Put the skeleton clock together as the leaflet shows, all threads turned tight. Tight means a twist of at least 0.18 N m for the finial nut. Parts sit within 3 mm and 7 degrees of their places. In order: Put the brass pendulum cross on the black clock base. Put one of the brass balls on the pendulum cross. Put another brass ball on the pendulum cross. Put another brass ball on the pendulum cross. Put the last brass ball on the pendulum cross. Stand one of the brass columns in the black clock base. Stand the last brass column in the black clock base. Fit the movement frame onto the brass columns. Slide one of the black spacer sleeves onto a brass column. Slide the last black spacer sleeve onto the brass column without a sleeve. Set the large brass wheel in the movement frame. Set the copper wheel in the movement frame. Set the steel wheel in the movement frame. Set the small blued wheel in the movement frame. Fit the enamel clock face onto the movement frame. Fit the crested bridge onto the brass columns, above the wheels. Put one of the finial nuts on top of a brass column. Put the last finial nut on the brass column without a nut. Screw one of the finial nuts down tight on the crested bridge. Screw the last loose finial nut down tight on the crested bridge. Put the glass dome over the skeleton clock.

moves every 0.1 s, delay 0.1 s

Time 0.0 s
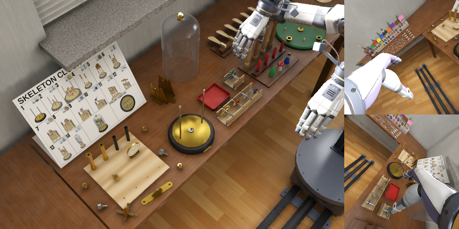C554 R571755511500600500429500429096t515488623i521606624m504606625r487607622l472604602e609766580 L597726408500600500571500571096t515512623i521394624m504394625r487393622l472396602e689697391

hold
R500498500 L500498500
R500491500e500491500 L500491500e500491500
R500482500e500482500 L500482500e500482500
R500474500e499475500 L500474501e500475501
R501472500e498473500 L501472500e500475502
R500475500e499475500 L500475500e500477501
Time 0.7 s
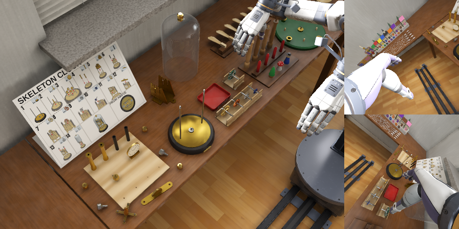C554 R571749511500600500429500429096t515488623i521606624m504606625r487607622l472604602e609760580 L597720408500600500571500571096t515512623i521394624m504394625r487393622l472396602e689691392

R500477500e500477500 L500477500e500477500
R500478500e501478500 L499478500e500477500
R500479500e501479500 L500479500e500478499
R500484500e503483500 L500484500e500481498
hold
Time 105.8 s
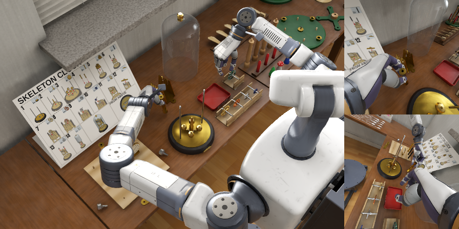C554 R549780506509598485413500450018t515524624i515570625m507543574r490540566l479539559e627755483 L484802488551582525542501409008t514466624i524442625m507443626r490459557l478459552e458734377

hold
hold
hold
L503486494
L507472489500501502500
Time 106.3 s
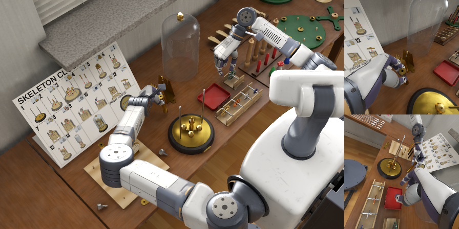C554 R549780506509598484413500450018t515524624i515570625m507543574r490540566l479539559e627755483 L484801487551582524542501409008t514465624i524442625m506443626r490458556l478458551e458734377

L510457483500502503500t503482494i498510497m499510495r500499500
L514453480499502504500e487461484
L514448479499502503500e488460483
L515446479499503504500e491461483
L515445478499503504500e493462482
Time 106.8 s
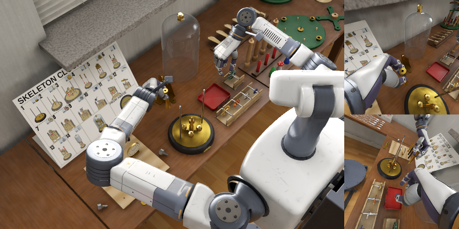C554 R549780506509598484413500450018t515524624i515570625m507543574r490540566l479539559e627755483 L489780479548585523540502408008t514465624i524442626m506443626r490457556l478458551e452718370

L516445477500503504500e495465482
L516445478500503503500e497464481
L515446478499503503500
L515448476499503503500
L516453473499502503500
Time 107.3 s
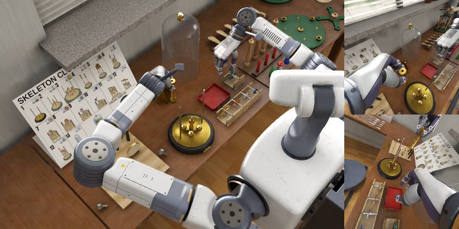C554 R549780506509598484413500450018t515524624i515570625m507543574r490540566l479539559e627755483 L496754468543588520535505407008t514465624i524442626m506443626r490457556l478458551e450700361

L514469469499502502500e499479477
L512485469e498486478
L507501477500501501500
L503508488
L501509496500500500500
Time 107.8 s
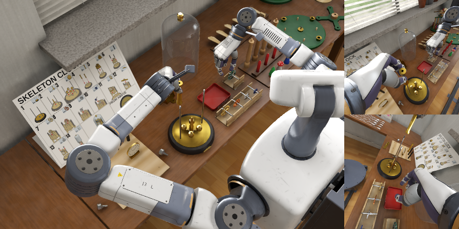C554 R549780506509598485413500450018t515524624i515570625m507543574r490540566l479539559e627755483 L501744455540589519533506406008t514465624i524442626m506443626r490457556l478458551e449691351

L500506500
hold
L500501500
hold
hold
hold
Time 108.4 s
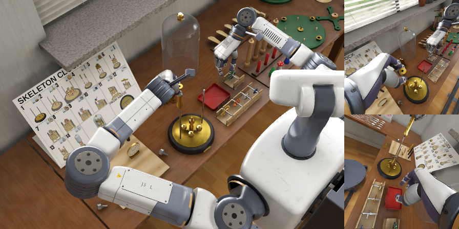C554 R549780506509598485413500450018t515524624i515570625m507543574r490540566l479539559e627755483 L501746454541589519533505406008t514465624i524442626m506443626r490457556l478458551e448693350

hold
L501500500
L501502500500500499500
L501504500
L500504500
L500504500
L500504500i498511496
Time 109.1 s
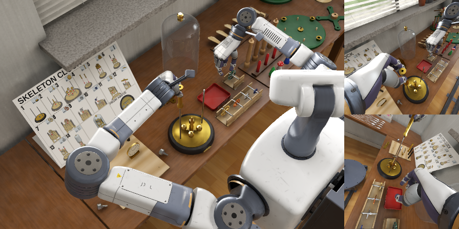C554 R549780506509598484413500450018t515524624i515570625m507543574r490540566l479539559e627755483 L502748454541589519533505406008t514465624i524442626m506443626r490457556l478458551e448694351

L501505500
L500504500
hold
L500500500
Lt502483495
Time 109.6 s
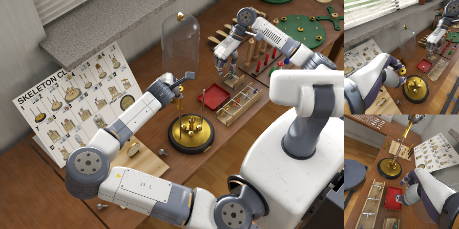C554 R549780506509598484413500450018t515524624i515570625m507543574r490540566l479539559e627755483 L502750454541589519533505406008t514465624i524442626m506443626r490457556l478458551e448695351

hold
hold
L500507500
L500514500
L500521500
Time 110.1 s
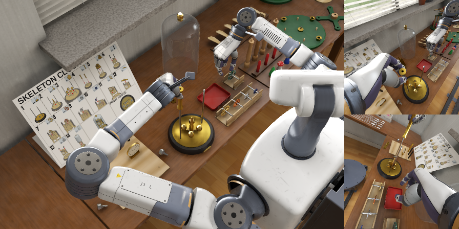C554 R549780506509598484413500450018t515524624i515570625m507543574r490540566l479539559e627755483 L502750454541589519533505406008t514466625i524443626m506443626r490457556l478458551e448696351

L500523500
L500527499e498516504
L500530499e498517504
L500534500e498521505
L500537500e499526506
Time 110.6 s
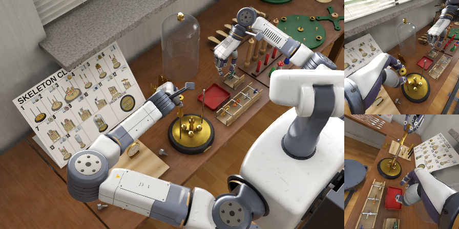C554 R549780506509598485413500450018t515524624i515570625m507543574r490540566l479539559e627755483 L502763454541589519533505406008t514466625i524443626m506443626r490457556l478458551e447703353

L500540500e499530505
L500540500e499531504
Re500497500 L500538500e500529503
L500536500t503482494m500508497e501526503
L500533499
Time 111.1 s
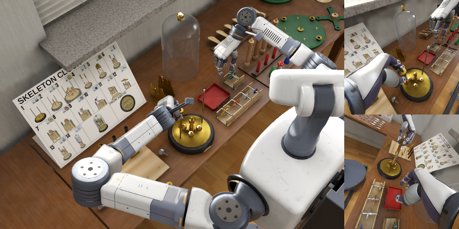C554 R549780506509598485413500450018t515524624i515570625m507543574r490540566l479539559e627755483 L502781455541589519533505406008t514466625i524443626m506443626r490457556l478458551e446716355

L500529500
L500525500
L500522500
L500518500
L500515500
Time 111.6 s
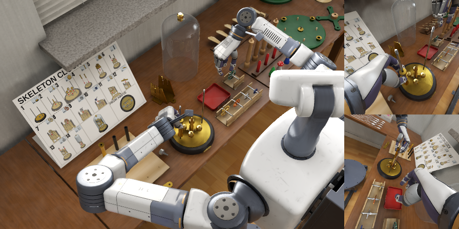C554 R549780506509598485413500450018t515524624i515570625m507543574r490540566l479539559e627755483 L502796454541589519533505406008t514466625i524443626m506443626r490457556l478458551e447727356

L500511500
L500509500
hold
hold
hold
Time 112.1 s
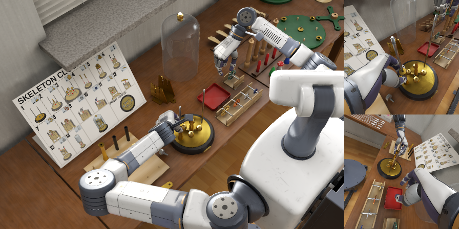C554 R549780506509598485413500450018t515524624i515570625m507543574r490540566l479539559e627755483 L502801454541589519533505406008t514466625i524443626m506443626r490457556l478458551e448732356

L500501500t501491497i499505498m500504498
Lt501500500i500501500m500501500
Lt500502500i500498500m500498500
Lt500504500i500496500m500495500
Lt500509499i500490499m500488499r500501502l500501501
Li500490499m500489499r500501504l500500503
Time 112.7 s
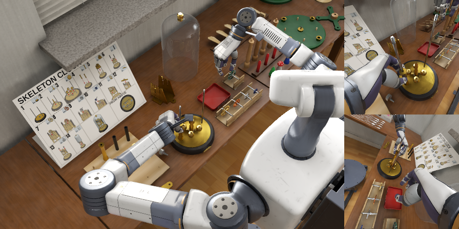C554 R549780506509598485413500450018t515524624i515570625m507543574r490540566l479539559e627755483 L502802454541589519533505406013t514469625i524440626m506441626r490457556l478458551e448732356

Lt501504500i500494500m500494500l500501504
Lt501500500i500499500m500499500r500501506
L500498499m500501500r500501505l501502504
L499496499t500499500r500501505
L497494499r500500502l501501503
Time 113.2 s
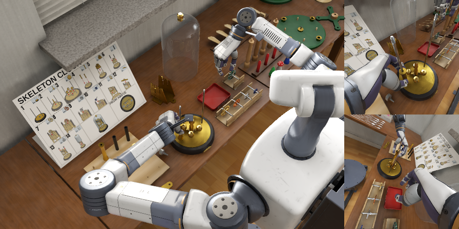C554 R549780506509598484413500450018t515524624i515570625m507543574r490540566l479539559e627755483 L502802454541589519533505406028t515475624i524432625m506432626r490459563l478460556e448732356

L496491498r500500501e498489499
L493487497t500501500i500499500m500499500r500500501e496484495
L490481496l500500501e495480492
L481481493500498500500e494480486
L469484489499496500500e493480479
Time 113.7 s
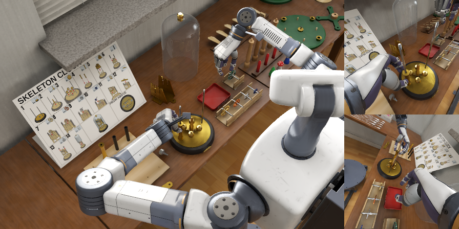C554 R549780506509598484413500450018t515524624i515570625m507543574r490540566l479539559e627755483 L499796453541589519533505406029t515475624i524431625m506431626r490460566l479461559e446727354

L456490486499493500500e493482473
L447495484499491500500e494483471
L442499483499490500500e495484472
L441501483498490500500
L441500484498490500500
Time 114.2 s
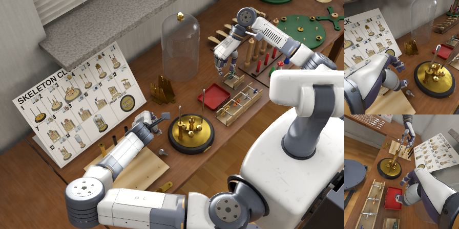C554 R549780506509598484413500450018t515524624i515570625m507543574r490540566l479539559e627755483 L478792447539589523544504410029t515475624i524431625m506431626r490460566l478461560e443718342

L441499484498489500500
L442500483499489501500e500486484
L441500483499490501500e500489486
L442500483498490500500e500497487
L443500484498490500500e500502487
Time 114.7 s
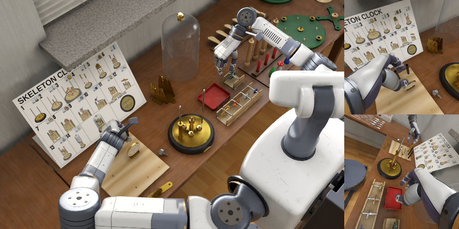C554 R549780506509598484413500450018t515524624i515570625m507543574r490540566l479539559e627755484 L449792439534590527559502419029t515476624i524431625m506431626r490460566l478461560e443711333

L450504485498491500500e500511487
L459507490499493501500e500511493
L474512493499495500500
L489513499
L499512501500499500500
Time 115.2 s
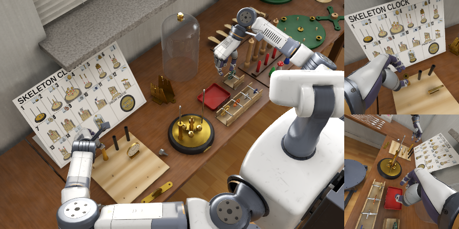C554 R549780506509598485413500450018t515524624i515570625m507543574r490540566l479539559e627755483 L426794433530591529569500428029t515475624i524431625m506431626r490460566l478461560e443715328

L501508502
L501504501
L500502500
hold
hold
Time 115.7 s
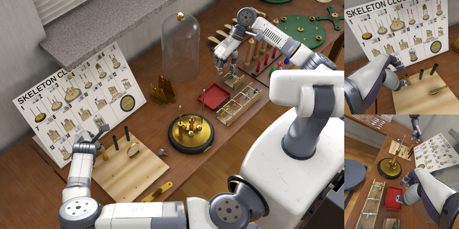C554 R549780506509598485413500450018t515524624i515570625m507543574r490540566l479539559e627755483 L426798434530591530570500429029t515476624i524431625m506431626r490460566l478461560e443717330

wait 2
L502508501
L504516502
L505521503
L504518504
L503515503
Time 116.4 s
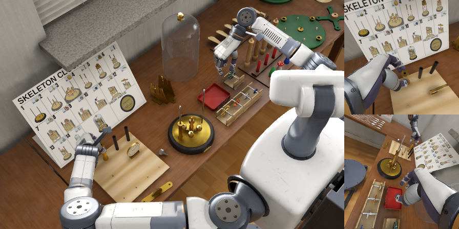C554 R549780506509598485413500450018t515524624i515570625m507543574r490540566l479539559e627755483 L427803434530591529570500429029t515476624i524431625m506431626r490460566l478461560e443720331

L502512502
hold
hold
L500500500
Lt500494500i500504500m500506500
hold
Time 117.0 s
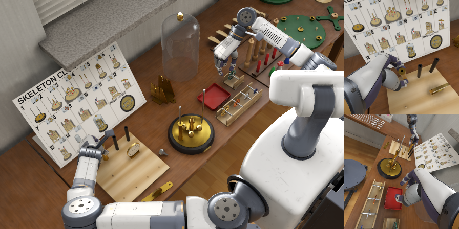C554 R549780506509598485413500450018t515524624i515570625m507543574r490540566l479539559e627755483 L428807435530591530570500429029t515476624i524431625m506431626r490460566l478461560e443723333

Lt500495500i500505500m500506500
Lt500495500i500505500m500506500
Lt500496500i500505500m500506500
Lt500495500i500505500m500506500
Lt500495500i500505500m500501499
